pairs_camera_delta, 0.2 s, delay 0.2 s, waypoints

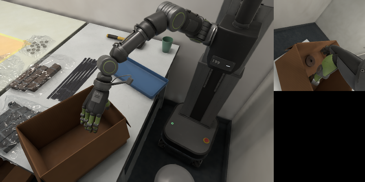R -141 107 709, -8 65 76, -35 69 -63, 83, tips 16 -5 111, 25 107 105, 6 111 109, -11 108 106, -30 102 88. Camera 797, 2 -66 -75

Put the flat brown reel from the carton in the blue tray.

position x=+22 y=-6 z=+19 rotation rx=+0.3 ry=+0.4 rz=-0.4 grip=-9 thumb thumb_x=+0 thumb_y=+20 thumb_z=+2 index index_x=+0 index_y=-12 index_z=+5 middle middle_x=+0 middle_y=-9 middle_z=+3 ring ring_x=-1 ring_y=-3 ring_z=+2 little little_x=+1 little_y=-2 little_z=+1
